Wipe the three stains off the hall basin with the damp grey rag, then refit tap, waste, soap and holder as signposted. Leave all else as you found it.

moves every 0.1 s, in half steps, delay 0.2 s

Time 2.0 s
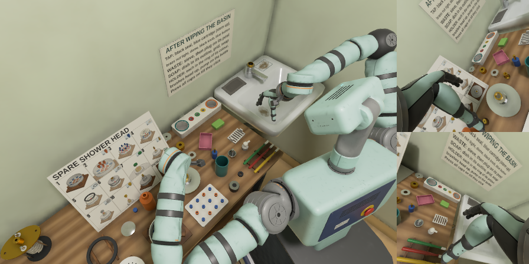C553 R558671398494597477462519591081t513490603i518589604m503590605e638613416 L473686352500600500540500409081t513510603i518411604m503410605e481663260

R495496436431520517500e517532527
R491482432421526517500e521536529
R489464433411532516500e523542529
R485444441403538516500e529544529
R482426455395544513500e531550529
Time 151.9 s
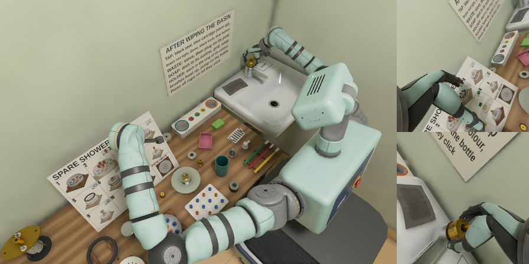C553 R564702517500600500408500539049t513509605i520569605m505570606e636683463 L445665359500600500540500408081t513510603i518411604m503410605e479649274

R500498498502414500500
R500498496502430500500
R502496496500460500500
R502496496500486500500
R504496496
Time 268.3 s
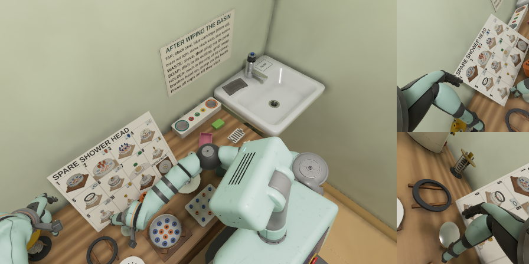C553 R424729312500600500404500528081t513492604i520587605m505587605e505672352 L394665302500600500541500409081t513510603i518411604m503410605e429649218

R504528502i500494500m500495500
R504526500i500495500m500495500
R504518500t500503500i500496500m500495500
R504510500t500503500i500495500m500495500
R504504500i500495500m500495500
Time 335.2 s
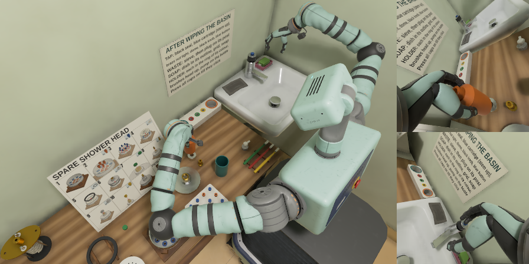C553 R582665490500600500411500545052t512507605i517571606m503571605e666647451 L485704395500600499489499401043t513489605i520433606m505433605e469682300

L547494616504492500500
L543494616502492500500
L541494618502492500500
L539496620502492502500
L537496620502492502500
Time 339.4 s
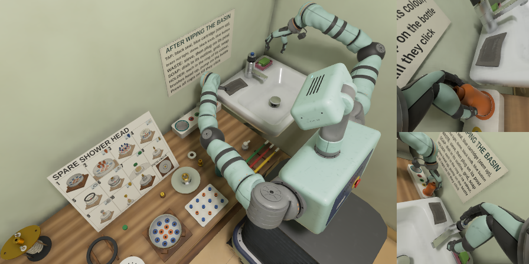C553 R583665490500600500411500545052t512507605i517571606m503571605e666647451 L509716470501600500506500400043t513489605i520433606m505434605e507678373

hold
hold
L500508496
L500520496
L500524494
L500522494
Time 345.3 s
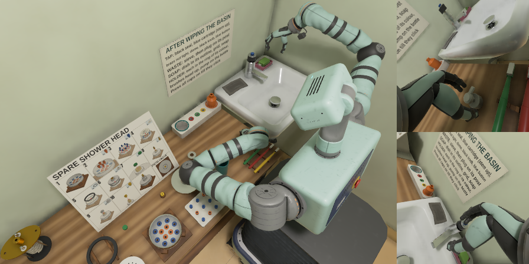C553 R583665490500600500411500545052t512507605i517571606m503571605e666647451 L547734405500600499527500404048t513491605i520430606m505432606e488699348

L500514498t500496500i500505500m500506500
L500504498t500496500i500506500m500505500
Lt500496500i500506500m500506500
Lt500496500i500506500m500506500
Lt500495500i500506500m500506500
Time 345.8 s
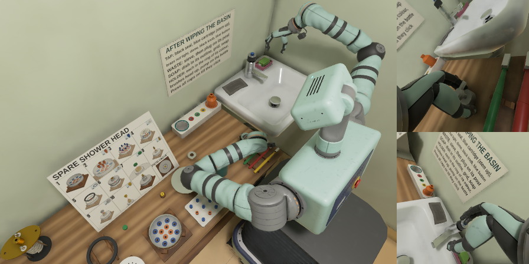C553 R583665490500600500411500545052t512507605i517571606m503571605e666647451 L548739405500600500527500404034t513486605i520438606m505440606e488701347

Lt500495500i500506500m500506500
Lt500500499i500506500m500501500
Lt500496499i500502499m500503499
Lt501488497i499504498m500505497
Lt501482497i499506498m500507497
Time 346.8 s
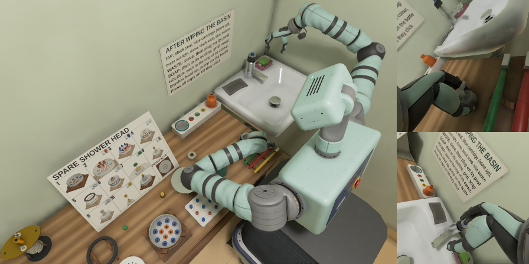C553 R583665490500600500411500545052t512507605i517571606m503571605e666648451 L548738405500600500527500404024t513481605i521445606m506445606e488700347

L472440547500496500500i498507498
L459440568500496500500
L450442582500496500500
L446446588502494500500t501486497
L446448590502494500500t501484496i499508498m500507497
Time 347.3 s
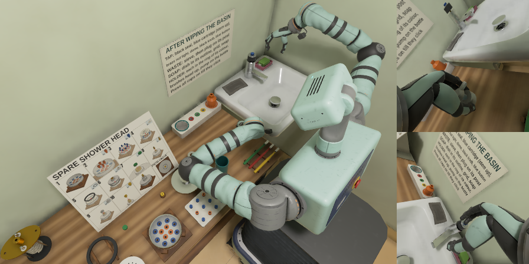C553 R583665490500600500411500545052t512507605i517571606m503571605e666647451 L540724418500600499529499404024t513481605i520445605m505446605e487689353

L446452590502494500500t501483495m500508497
L444454592502494502500
L444456592502494502500t501484496i498509497
L444456592502494500500
L444460590504494500500
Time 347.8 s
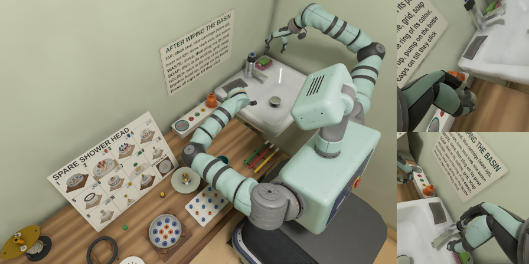C553 R583665490500600500411500545052t512507605i517571606m503571605e666647451 L525711444500600498535498406023t513481604i520445606m505446605e493680363

L448464584504494502500
L459472568
L468482551502498502500
L479492529
L489500514504498502500
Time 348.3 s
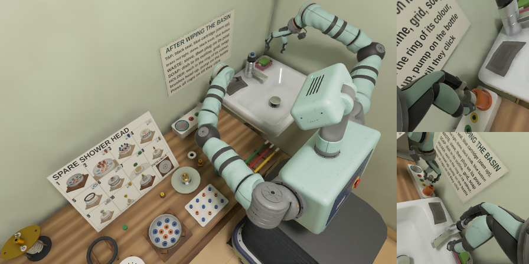C553 R583665490500600500411500545052t512507605i517571606m503571605e666647451 L512702467501600498539498408023t513481604i520445605m504446605e507670374

L496502502
hold
L500498496
L500498496
hold
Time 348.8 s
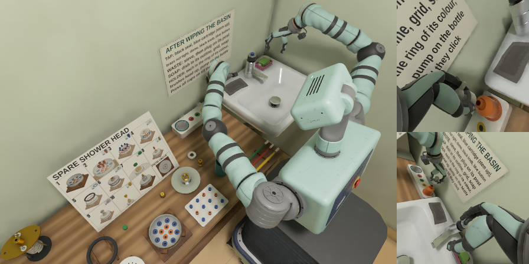C553 R583665490500600500410500545052t512507605i517571606m503571605e666647451 L510702470500600500540500408023t513481604i520445605m504446605e509669375

hold
hold
Lt500483496
hold
L500496494
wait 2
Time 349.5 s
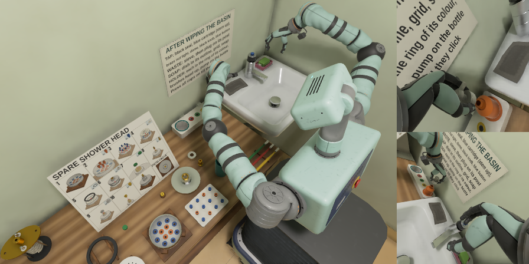C553 R583665490500600500411500545052t512507605i517571606m503571605e666647451 L510702470500600500540500408023t512481604i520445605m504446605e509669375

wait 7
L502512492516500507500
L503528488533500513500
L503532484535500516500
L505528486530500511500
L506522492518500507500
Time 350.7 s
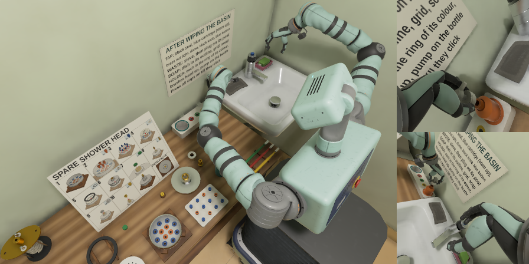C553 R583665490500600500410500545052t512507605i517571606m503571605e666647451 L510705470494599512540513409023t512481604i520445605m504446605e503675371

L502512496
L500506502
L496500506498500500500
L494498506492500496500
L496498506486500493500
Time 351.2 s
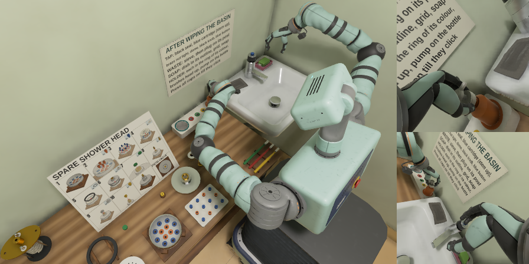C553 R583665490500600500411500545052t512507605i517571606m503571605e666647451 L510711470488596526538528412023t512481604i520445605m504446605e499682367

L496498506476500491500
L498502504471500487500
L500502498476500489500
L502500492484500493500
L502498492492500496500m501507498
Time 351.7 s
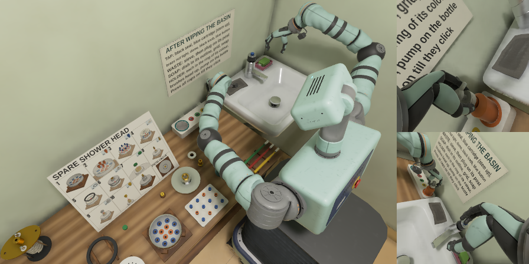C553 R583665490500600500411500545052t512507605i517571606m503571605e666647451 L509712471497600507540507409023t512481604i520446605m504446605e507676373

hold
hold
hold
L500502496t503478494i499511497m499510496
L500508496t505462483i497519493m499519491
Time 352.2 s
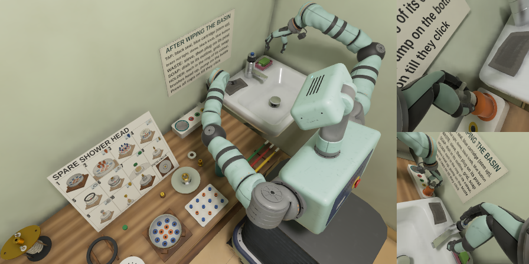C553 R583665490500600500410500545052t512507605i517571606m503571605e666647451 L510713470500600501540501408023t512481604i520446605m506445606e509675374

L502508496t509450467i496527486m498526484
L502508496i496528486
L502510498m497527484
L500514498i496528486
L500514498
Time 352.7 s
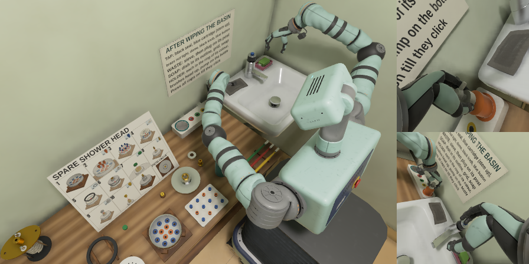C553 R583665490500600500411500545052t512507605i517571606m503571605e666647451 L510714471499600502540502408021t511479604i520446605m506445605e509676374

hold
hold
hold
hold
L500516498
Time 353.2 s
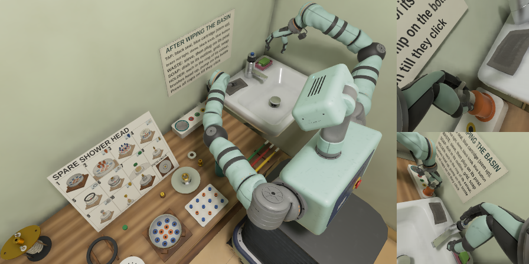C553 R583665490500600500411500545052t512507605i517571606m503571605e665648451 L510715471499600502540502408021t511479604i520446605m505445605e510676375

L500518498
L500520498
L500522500
hold
hold
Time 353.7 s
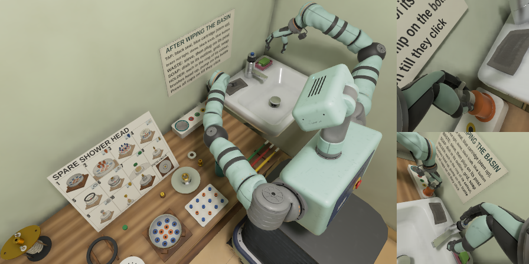C553 R583665489500600500410500545052t512507605i517571606m503571605e665648451 L510715471499600502540503408021t511480604i520447605m505445605e510677375

hold
L500510496t504470489i498514495m500515494
L500500494t500499500i500500501m500500501
L502498494t500501500i500499500m500499500
L502500494t500501500i500499500m500498500
Lt500501499i500498499m500498499
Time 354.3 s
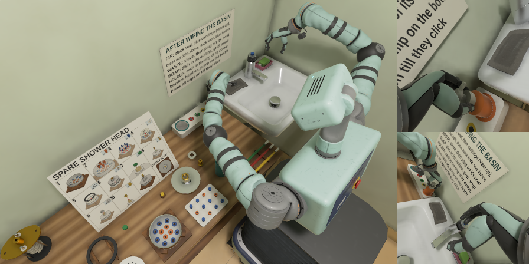C553 R583665490500600500411500545052t512507605i517571606m503571605e665648451 L510715471499600502540502408024t511482604i520445606m505445606e510677375

Lt500501500i500498500m500498500
Lt501506500i499491500m500492500
Lt502507501i499488500m500488500
Lt502504501i500492500m501491500
Lt501501500i500497500m501497500
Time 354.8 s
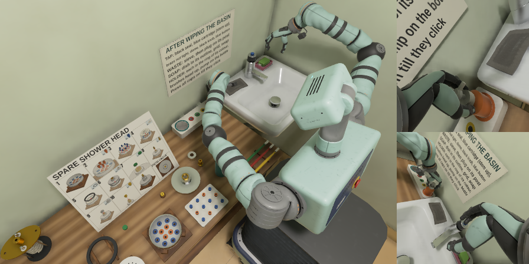C553 R583665490500600500411500545052t512507605i517571606m503571605e666647451 L510715471499600501540502408038t512487604i520437605m505436606e509677374

L500494496t501494500i501503500m500504500
L500474496t500489500i500509500m500510500
L502452494t500488500i500512500m500512500e500472504
L504444490t501486497i499507499m500507498e496468502
L509450482500496502500t500499500i500502500m500502500
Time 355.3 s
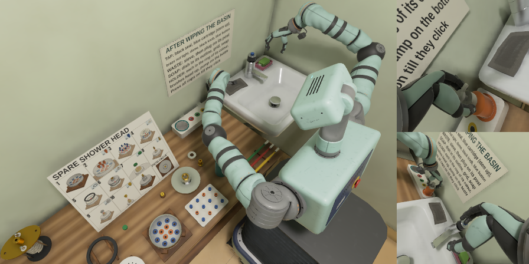C553 R583665490500600500411500545052t512507605i517571606m503571605e666647451 L510712471500600501540501408031t513482605i520439606m505439606e509676374

L526466463498492502500t500499500i500501500m500501500
L539484440496488504500t502482494i499512497m499511497
L549502424496486506500t505462479i497522491m499521490
L554514420494484506500t500498500i500502500m500502500
L547518432494486504500t498516506i502493503m500492504
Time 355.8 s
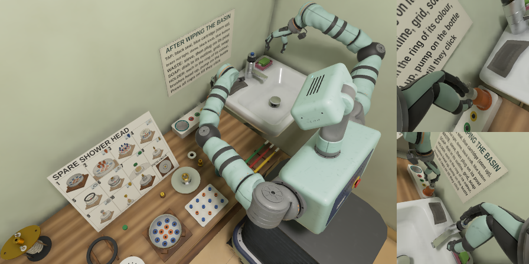C553 R583665490500600500410500545052t512507605i517571606m503571605e666647451 L518703459496600500547502412000t514460599i518453603m505454602e501673370

L536514448496488504500m500490504
L526510463496492502500t499511503m500495502
L515506479
L507502488i500499500
hold
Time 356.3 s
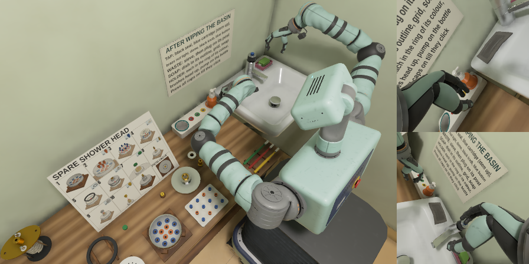C553 R583665490500600500411500545052t512507605i517571606m503571605e666647451 L527707447493600497555501417016t512475605i520447606m505446605e499676368

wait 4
L500498498
hold
L500496498
hold
hold
B499500500
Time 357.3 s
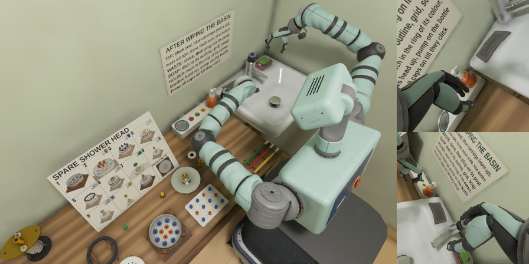C553 R583665490500600500411500545052t512507605i517571606m503571605e666647451 L527707447493600496555500417017t513475604i520446606m505446605e499676368

B492502500
B480506499
B467510499
B455513499
B448515499
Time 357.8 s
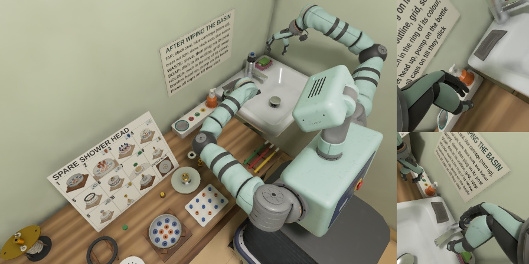C553 R585666486500600499411501545052t512507605i517571606m503571605e668647447 L529708443494600495555500416017t513475604i520446606m505446605e501676365

B445516499
B446516499
B452514499
B461511499
B473508499
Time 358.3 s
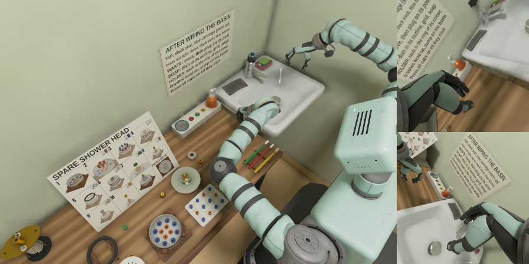C553 R601665455500600500411500545052t512507605i517571606m503571605e684648417 L545707412493600496555501416017t513475604i520446606m505446605e517676335

B486504499
hold
hold
hold
hold
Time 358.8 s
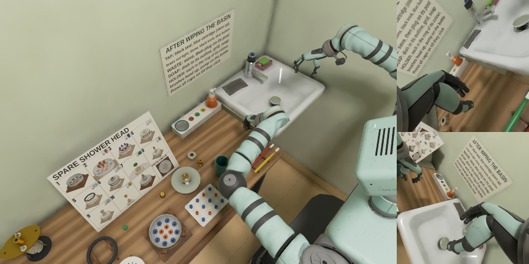C553 R605666450500600500411500545052t512507605i517571606m503571605e687648410 L549708407494600496555500416017t513475604i520446606m505446605e521676328

hold
hold
hold
hold
hold
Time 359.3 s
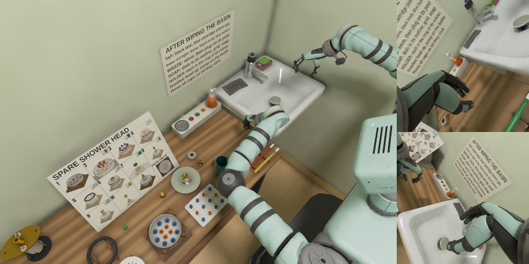C553 R605665449500600500411500545052t512507605i517571606m503571605e688647409 L549707406493600496555500416017t513475604i520446606m505446605e521676328

L511506484500498502500
L523514467498494502500
L536526450498488504500
L547538438496484504500
L555548430496484504500
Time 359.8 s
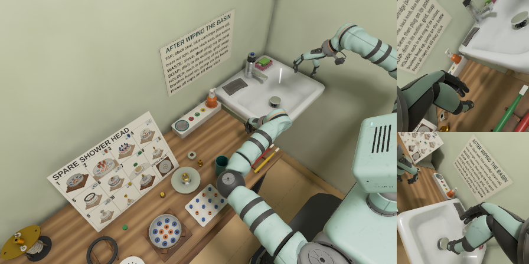C553 R605665449500600500411500545052t512507605i517571606m503571605e688647409 L552710402492600495557500418017t513475604i520446606m505446605e520676328

L555552430494484506500
L545548444494486504500
L530540459496490502500
L517530477
L507518488
